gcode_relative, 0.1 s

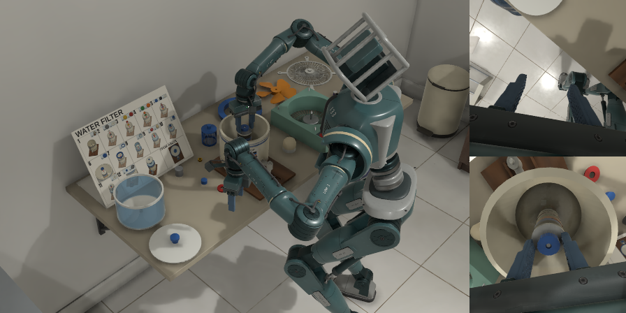R 444 10 909, -1 0 -100, 65 76 0, 42. L 339 398 925, 1 0 -100, 0 -100 0, 64. Base. Camera -133 1730 2297, 26 -72 -64, -94 -34 0

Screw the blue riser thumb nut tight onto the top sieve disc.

T1 G91 G1 X0.0 Y0.0 Z0.0 A0.1 B-0.2 C11.9 S41.9
